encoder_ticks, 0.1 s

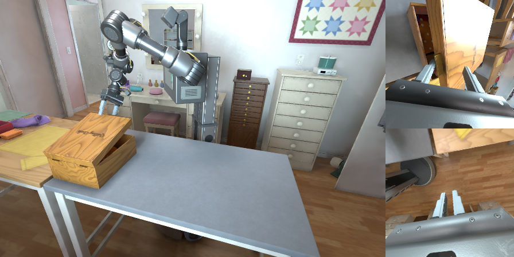R joints 137 42 -122 124 -73 29 107, 429 -300 332, 0 1 -100, 87 -50 0, 15. L joints 123 -9 -129 116 -72 5 154, 489 142 220, 35 44 -82, 66 50 56, 66. Torso joints 779. Base. Camera 375 1159 590, -30 -85 -42, -95 32 3
3611,2529,662,3463,1221,2380,3265,15,3443,1944,578,3373,1229,2104,3799,66,779,0,0,2048

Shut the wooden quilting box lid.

3611,2528,662,3463,1221,2380,3266,15,3412,1922,567,3357,1224,2095,3808,66,779,0,0,2048
